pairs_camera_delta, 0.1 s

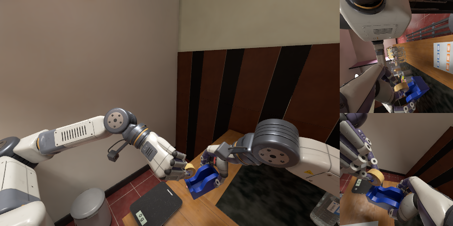R 130 198 399, -15 93 35, -31 -38 87, 46, tips 15 17 124, 21 78 125, 4 78 125, -12 78 122, -28 74 109. L 39 161 351, 78 43 46, -30 -38 87, 5, tips 15 -30 124, 16 -55 125, 7 -45 63, -10 -42 56, -22 -42 51. Base. Camera 680, 0 -92 -39

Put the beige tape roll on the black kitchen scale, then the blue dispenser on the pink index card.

R: position x=+1 y=-1 z=+0 rotation rx=-0.1 ry=+0.0 rz=+0.1 grip=-15 thumb thumb_x=+1 thumb_y=+32 thumb_z=-9 index index_x=+0 index_y=-17 index_z=-3 middle middle_x=+0 middle_y=-9 middle_z=-2 ring ring_x=+0 ring_y=-5 ring_z=-1 little little_x=+0 little_y=+0 little_z=+0 | L: position x=+1 y=+0 z=+1 rotation rx=+0.0 ry=+0.0 rz=+0.0 grip=-5 thumb thumb_x=+2 thumb_y=-18 thumb_z=-5 index index_x=+3 index_y=+16 index_z=-7 middle middle_x=+0 middle_y=+0 middle_z=+0 ring ring_x=+0 ring_y=+0 ring_z=+0 little little_x=+1 little_y=+0 little_z=+1 | base forward=+0 left=+0 turn_left=+0.0
